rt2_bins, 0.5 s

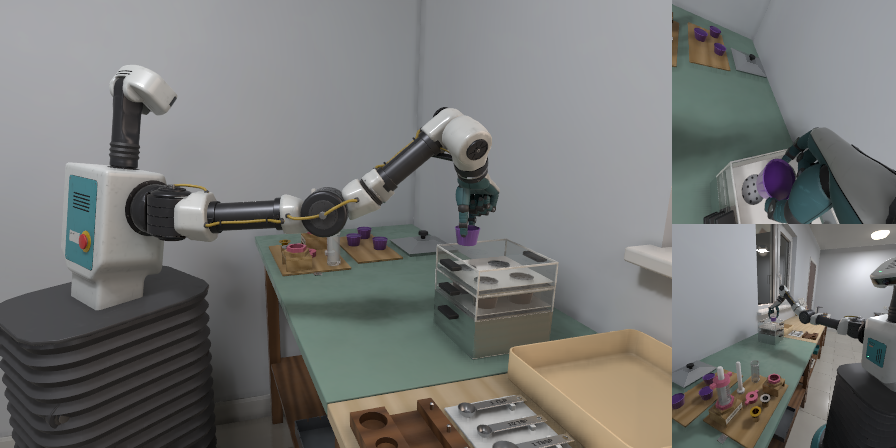R 479 -669 243, 0 0 -100, 98 19 0, 31, tips 15 14 124, 15 76 126, 6 45 63, -11 43 56, -22 42 50. Base. Camera -504 -1128 521, 74 63 -25, 65 -76 -1

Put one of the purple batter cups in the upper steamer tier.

0 129 129 97 128 128 128 213 128 128 128 128 128 128 128 128 128 128 128 128 128 128 128 128 128 128
